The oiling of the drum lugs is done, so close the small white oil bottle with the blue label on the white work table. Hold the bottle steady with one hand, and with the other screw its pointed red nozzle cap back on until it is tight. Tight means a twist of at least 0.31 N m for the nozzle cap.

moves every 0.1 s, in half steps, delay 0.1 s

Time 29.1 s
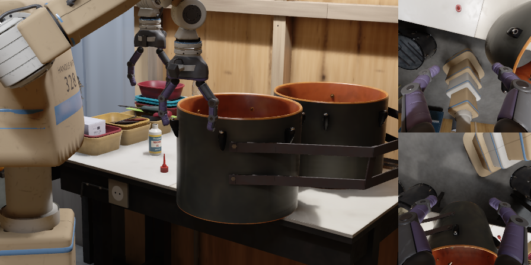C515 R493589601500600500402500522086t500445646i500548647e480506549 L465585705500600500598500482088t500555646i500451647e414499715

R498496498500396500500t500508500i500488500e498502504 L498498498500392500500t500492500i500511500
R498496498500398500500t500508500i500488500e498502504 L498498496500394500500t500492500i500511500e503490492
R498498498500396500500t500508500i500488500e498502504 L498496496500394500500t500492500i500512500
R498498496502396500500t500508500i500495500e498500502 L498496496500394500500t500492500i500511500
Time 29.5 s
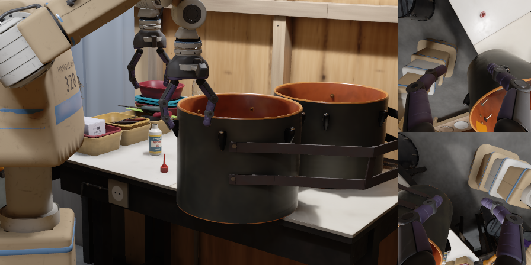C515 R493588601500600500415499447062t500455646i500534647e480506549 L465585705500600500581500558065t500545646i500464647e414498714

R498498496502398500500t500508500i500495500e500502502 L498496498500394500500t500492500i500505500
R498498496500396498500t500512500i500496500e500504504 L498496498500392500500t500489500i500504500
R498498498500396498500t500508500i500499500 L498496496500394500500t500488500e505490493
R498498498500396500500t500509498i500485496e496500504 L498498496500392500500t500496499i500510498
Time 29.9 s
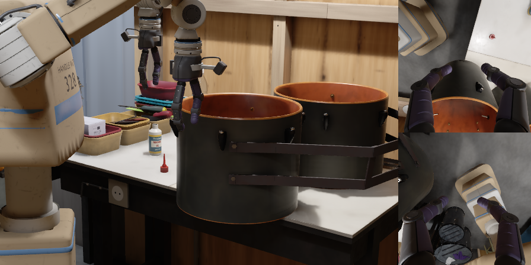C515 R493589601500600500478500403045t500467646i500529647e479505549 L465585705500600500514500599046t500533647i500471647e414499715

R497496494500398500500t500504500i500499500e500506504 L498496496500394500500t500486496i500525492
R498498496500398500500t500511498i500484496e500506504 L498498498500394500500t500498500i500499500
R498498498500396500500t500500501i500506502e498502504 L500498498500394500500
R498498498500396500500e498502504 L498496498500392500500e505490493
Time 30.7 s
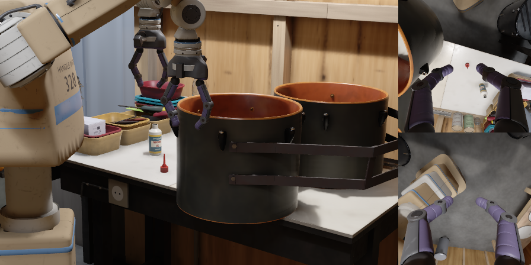C515 R494589601500600500595500468039t500472646i500528647e480506549 L466585705500600500401500512040t500528646i500472647e414499715

L498496496500420500500
L498496496500464500500
hold
hold
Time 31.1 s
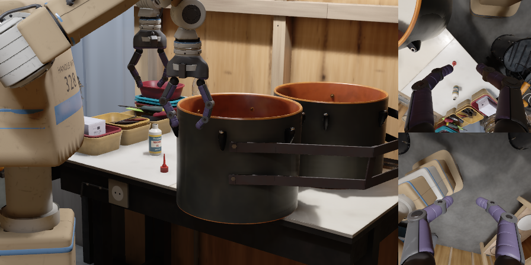C515 R494589601500600500596500471040t500472646i500528647e479505549 L465585705500600500403500476040t500528646i500472647e414500715

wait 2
R495496495 L498494496
L495494495
R495496495
hold
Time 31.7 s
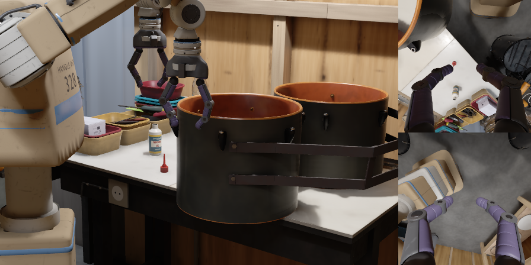C515 R493588601500600500596500471040t500472646i500528647e480505548 L465585705500600500403500476040t500528646i500472647e414500715

hold
hold
L498512504499486492500e487506506
L497530512496472484500e468526520
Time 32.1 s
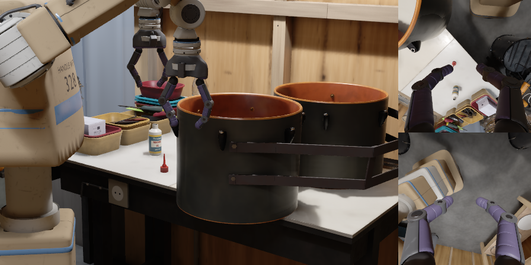C515 R493588600500600500596500471040t500472646i500528647e480505548 L465586706502600499404501472040t500528646i500472647e412500716

L494536515494468483500
L493534513494468483500
L493534511496466482500
L495532511496466482500e459560525
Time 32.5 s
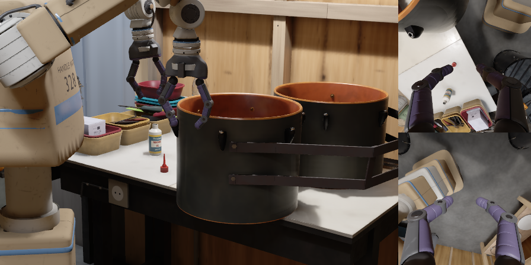C515 R493588601500600500596500471040t500472646i500528647e480505548 L465595709515599497415511449040t500528646i500472647e403512723

L493534511496468482500e457548515
L493534511496468482500e459540509
L495532509496468482500e464522502
L493532509496468482500e467504496
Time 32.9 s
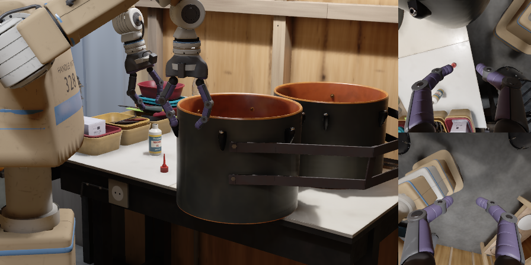C515 R493588600500600500596500471040t500472646i500528647e480505548 L465602712529596498431519430040t500529646i500472647e394520725

L491534511494466483500
L493534511494468483500
L493534511496468482500
L493534511496468482500
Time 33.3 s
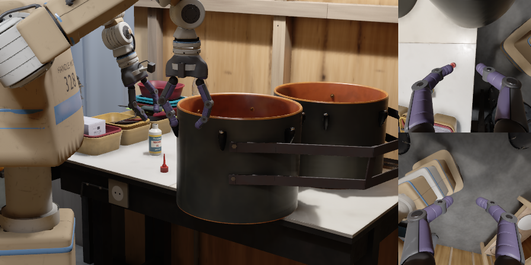C515 R493588600500600500596500471040t500472646i500528647e480505548 L464611715542591503456523413040t500529646i500472647e389520724

L493534511496466482500
L495534511496468480500e482524502
L495534509494468481500e478542505
L495534509494468483500e480542504
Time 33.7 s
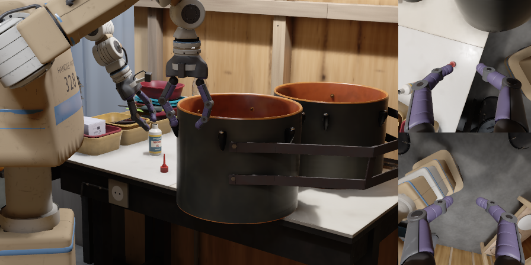C515 R493588600500600500596500471040t500472646i500528647e480505548 L464618718551585510479523405040t500529646i500472647e385525724

L495534509496468482500
L495536509496466482500
L495534509494468483500
L495534511494468483500
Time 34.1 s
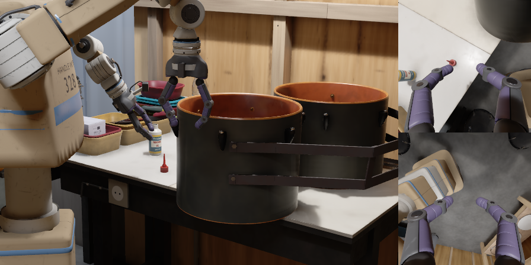C515 R493588600500600500596500471040t500472646i500528647e480505548 L464626720558579519506520402040t500529646i500472647e385531725

L495534511496468482500
L495536509496466482500
L495534511496466480500
L497534510496468480500
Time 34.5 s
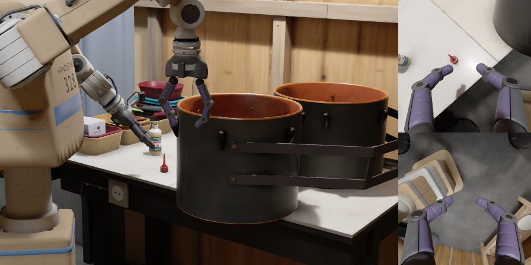C515 R493588600500600500596500471040t500472646i500528647e480505548 L463635724561572532535512407040t500529646i500472647e391540727

L497534510496468482500
L497534508496466482500
L497534508496466482500
L497530508496470482500
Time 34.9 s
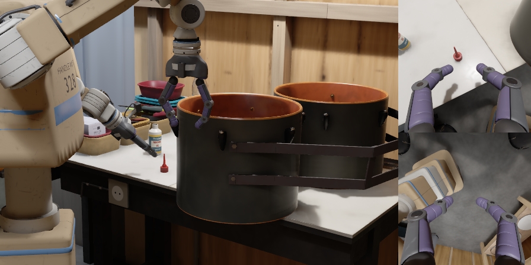C515 R493588600500600500596500471040t500472646i500528647e480505548 L463643727561566544557502418040t500529646i500472647e399553727

L498518504499482488500
hold
hold
L500496496
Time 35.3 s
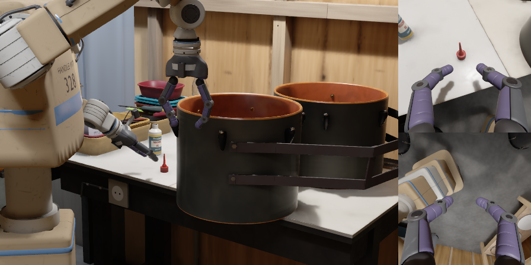C515 R493588600500600500596500471040t500472646i500528647e480505548 L462645727561564547561500421040t500529646i500472647e401558726

Lt500499500i500501500
L504502502t500495499i500507499
L509506507t500499500i500501500e496502498
L511510507e481508496
L507510507e469514494
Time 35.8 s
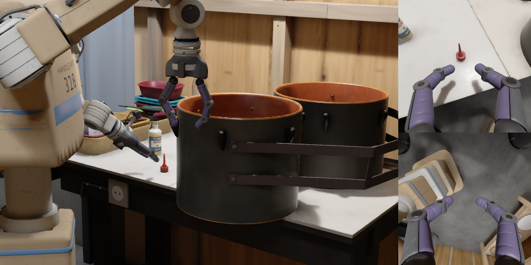C515 R493588600500600500596500471040t500472646i500528647e480505548 L464647729561564547562500421034t500526646i500475646e400560726

L511510509e463520490
L512510515e460524487
L511510521e468522488
L513512521e478524488
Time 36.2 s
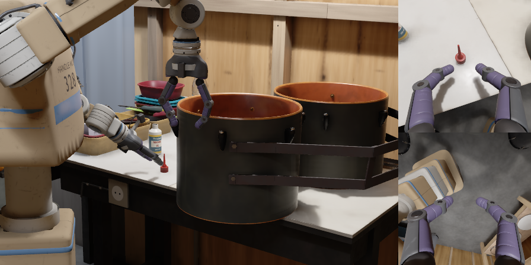C515 R493588600500600500596500471040t500472646i500528647e480505548 L467650731560564547561500421037t500527646i500474647e392564723

L521516522e486528488
L523518523e492532485
L522516520e496532484
L516510512e496526486
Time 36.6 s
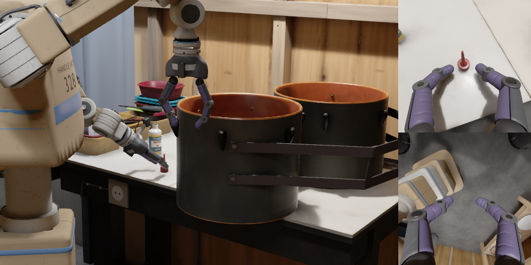C515 R493588601500600500596500471040t500472646i500528647e480505548 L472655737561564547562500421037t500527646i500473647e389571720

L507504505
hold
L500496498500498500500
hold
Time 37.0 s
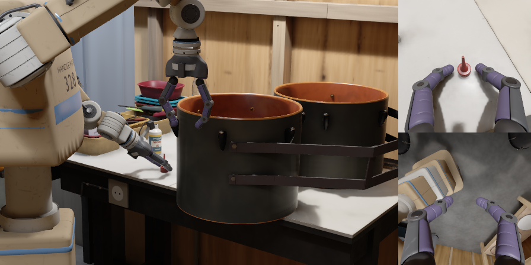C515 R493588600500600500596500471040t500472646i500528647e480505548 L473656738560564547562500421037t500527646i500473647e389573719

hold
L500504498t500498500i500502500
L500512498t500494498i500509498
L498510498t500495500i500505500e495516491
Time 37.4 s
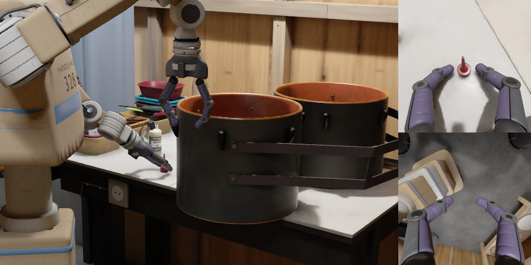C515 R493588600500600500596500471040t500472646i500528647e480505548 L473657738560564548562500422035t500526646i500474646e389574718

Lt500495500i500504500e495510495
Li500503501
Lt500495500i500504500
Lt500495500i500504500
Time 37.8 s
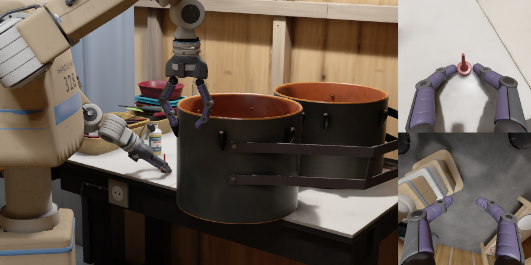C515 R493588600500600500596500471040t500472646i500528647e480505548 L473658738560564548562500422025t500522646i500480646e388575718

Lt500495500i500505500
Lt500496498i500506498
Lt500490496i500514495
Lt500484493i500522490
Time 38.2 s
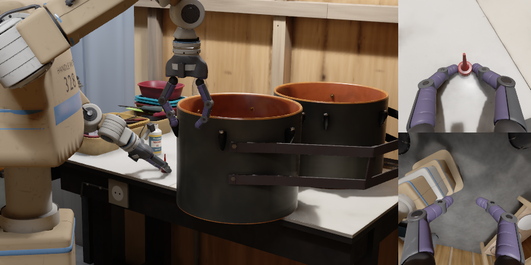C515 R493588600500600500596500471040t500472646i500528647e479505548 L473658738560564547562499422021t500520646i500483647e388575718

L498496498t500483493i500522490
L498480498t500483493i500522490e494490503
L498460500t500486495i500519492e489478507
L496444502500498500500t500491498i500512496e485468512
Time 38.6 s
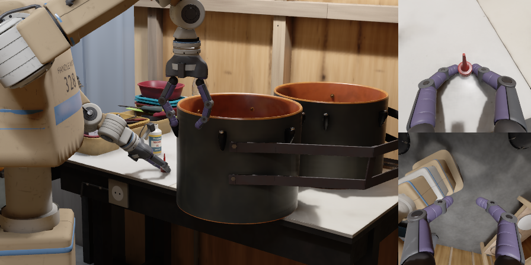C515 R493588601500600500596500471040t500472646i500528647e480505548 L473654738560564548562500422019t500519645i500484646e387573719

L497434508500494500500t500493498i500510497e483466512
L494426519500490500500t500492497i500511496e468478500
L490422533500486500500t500490496i500514495e447502480
L480428557502486500500t500488495i500516493e443528462
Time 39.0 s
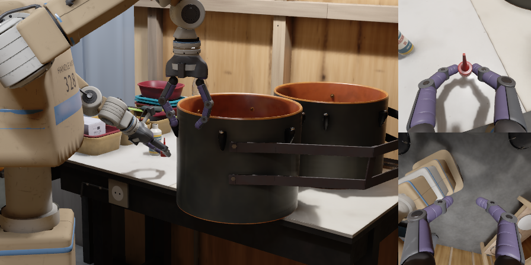C515 R493588600500600500596500471040t500472646i500528647e480505548 L472640743557565551567499426019t500519646i500483646e380568719

L475436577502484500500t500490497i500514495e455542457
L472454586502484500500t500492498i500512496e478540466
R500498498 L472468586502484500500t500493498i500510496e498532480
L475478579500486500500e508532485
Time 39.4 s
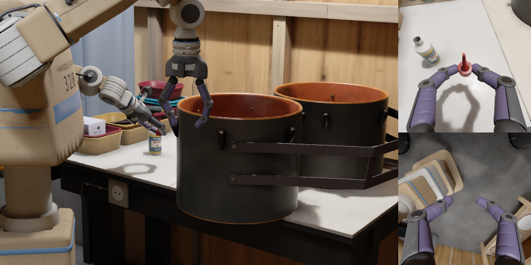C515 R493588600500600500596500471040t500472646i500528647e480505548 L467631758551564557574500433019t500519646i500483646e373576711

L478486569500488500500e514532486
L480492557502490500500e517530488
L483492544502492500500t500492497i500512496e517524492
L489494525i500510496
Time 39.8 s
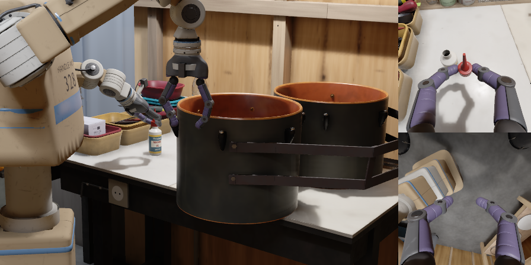C515 R493588601500600500596500471040t500472646i500528647e480505548 L463630773547564561579500439020t500519646i500483646e376582709

hold
hold
L500496496500498500500t500493498
hold
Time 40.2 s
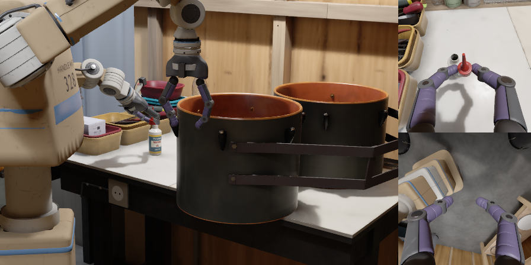C515 R493588600500600500596500471040t500472646i500528647e480505548 L462629775546564561580500440020t500519646i500483646e376582709

hold
L499496510e512510499
L501498524e522518495
L502500530e528520497
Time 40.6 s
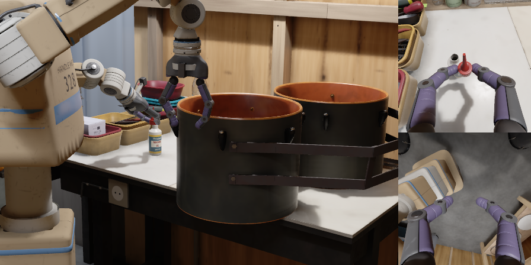C515 R493588600500600500596500471040t500472646i500528647e480505548 L462629778546564561580500440020t500519646i500483646e378584708

L502500530e528518499
L499500528e524512501
L499500524e522508501
L498502516e518508500
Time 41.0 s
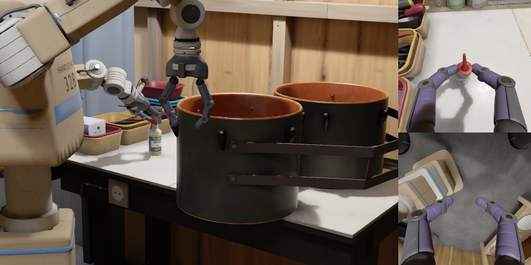C515 R493588601500600500596500471040t500472646i500528647e480505548 L463630784546564561580500440020t500519646i500483646e383587708

L499506508e516510498
L498508502
L500508500
L500506498
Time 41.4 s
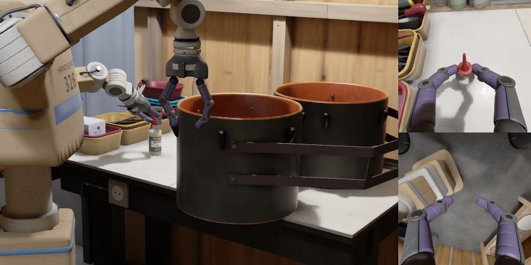C515 R493588600500600500596500471040t500472646i500528647e480505548 L463633786546564561580500440020t500519646i500483646e385589707

L498504496
L498504496
L498502498
hold
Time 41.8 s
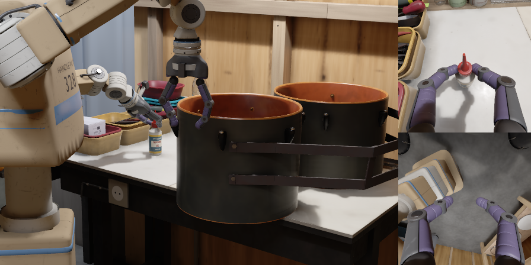C515 R493588600500600500596500471040t500472646i500528647e480505548 L463634786546564561580500440020t500519646i500483646e385589707

Lt500491497i500513496
Lt500489496i500515495
Lt500487495i500517493
Lt500490496i500514495
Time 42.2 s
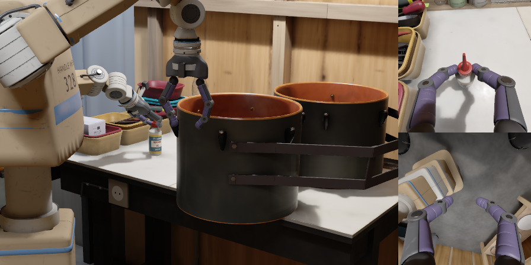C515 R493588600500600500596500471040t500472646i500528647e480505548 L463634786546564562580500440019t500519646i500483646e385589707

Lt500497499i500505499
Lt500502500i500499500
Lt500504500i500497500
Lt500505500i500495500
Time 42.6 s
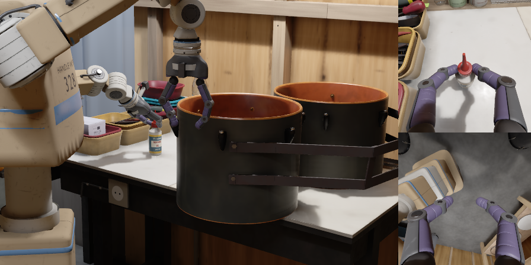C515 R493588600500600500596500471040t500472646i500528647e480505548 L463634786546564562580500440022t500520646i500482646e385589707

Lt500511500i500488500
Lt500508500
Li500493500
hold
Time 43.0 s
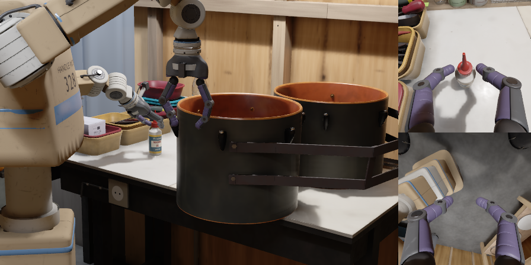C515 R493588601500600500596500471040t500472646i500528647e480505548 L463635786546564561580500440042t500530646i500471646e385589707

hold
L500498498502500498500t500506500i500494500
L500508496509500493500t500510500i500490500
L497516494517500488500
